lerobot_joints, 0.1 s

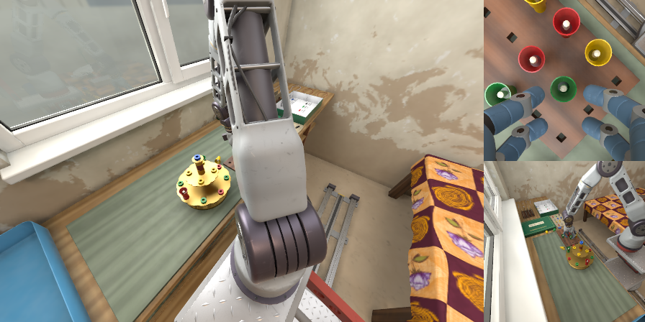R joints 38 36 118 -28 31 -149, 609 -341 89, -17 -17 -97, -71 71 0, 37, tips 18 -27 147, 18 27 146, -18 26 146, -18 -26 146. Torso joints 430. Base. Head -53 45. Camera 252 125 623, 43 -56 -71, -80 -60 0
{"j1.pos": 38.2, "j2.pos": 35.6, "j3.pos": 117.9, "j4.pos": -27.6, "j5.pos": 31.4, "j6.pos": -148.9, "grip.pos": 30, "thumb_x.pos": 18.3, "thumb_y.pos": -26.6, "thumb_z.pos": 146.7, "index_x.pos": 18.4, "index_y.pos": 26.8, "index_z.pos": 146.4, "middle_x.pos": -18.4, "middle_y.pos": 26.0, "middle_z.pos": 146.3, "ring_x.pos": -18.4, "ring_y.pos": -25.9, "ring_z.pos": 146.2, "t1.pos": 429.8, "forward.pos": 0.0, "left.pos": 0.0, "turn_left.pos": 0.0, "pan.pos": -52.9, "tilt.pos": 45.1}

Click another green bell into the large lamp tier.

{"j1.pos": 38.1, "j2.pos": 35.8, "j3.pos": 117.9, "j4.pos": -27.9, "j5.pos": 31.2, "j6.pos": -148.6, "grip.pos": 30, "thumb_x.pos": 17.7, "thumb_y.pos": -26.6, "thumb_z.pos": 146.5, "index_x.pos": 18.4, "index_y.pos": 26.9, "index_z.pos": 146.4, "middle_x.pos": -18.4, "middle_y.pos": 26.4, "middle_z.pos": 146.1, "ring_x.pos": -18.4, "ring_y.pos": -25.6, "ring_z.pos": 146.6, "t1.pos": 429.7, "forward.pos": 0.0, "left.pos": 0.2, "turn_left.pos": 0.0, "pan.pos": -52.9, "tilt.pos": 45.1}
